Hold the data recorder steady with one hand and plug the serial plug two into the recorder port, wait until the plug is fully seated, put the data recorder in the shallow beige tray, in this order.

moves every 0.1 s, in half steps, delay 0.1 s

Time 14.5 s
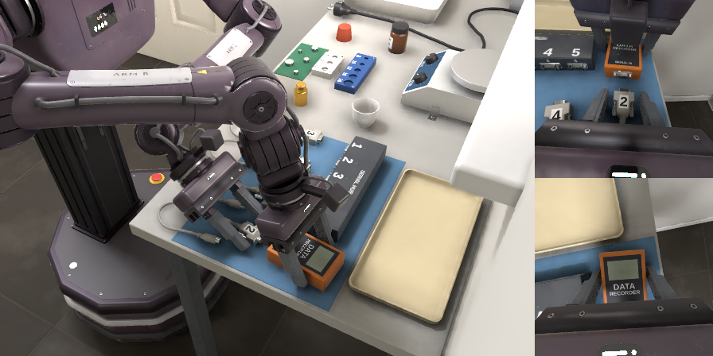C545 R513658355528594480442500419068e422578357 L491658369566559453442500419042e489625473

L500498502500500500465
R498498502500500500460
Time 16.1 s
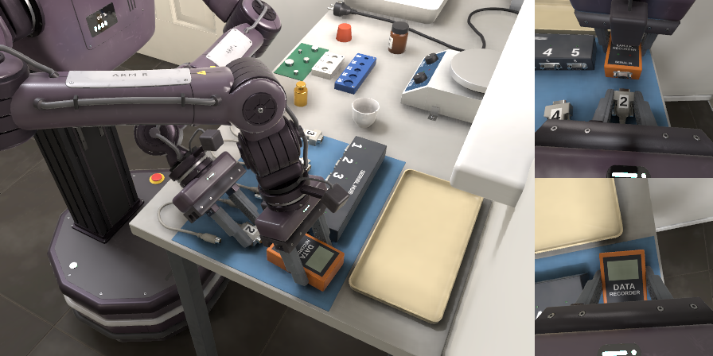C545 R512659355528594481442500419059e422578357 L491658369566559453442500419030e489625473

R493496494 L507490493
R493496494 L508488489
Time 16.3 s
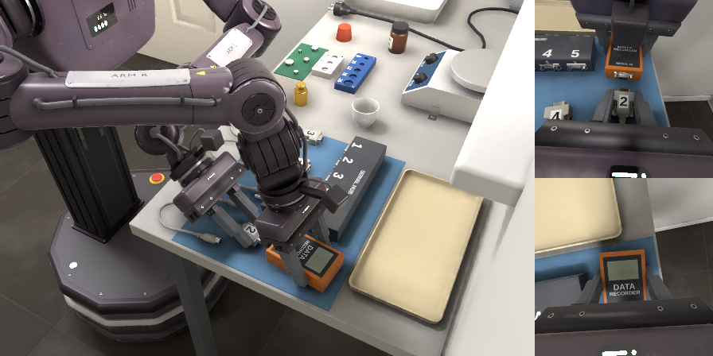C545 R512659354528594481442500419059e422578356 L491657369566559453442500419030e489625473

R495498497 L508490491
L505494497498502500500
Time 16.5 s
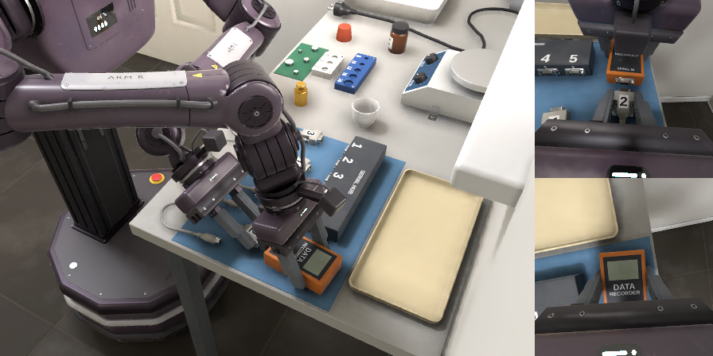C545 R511659354528594481442500419059e421578356 L492657367566559453442501419030e489623472

R498498502
hold
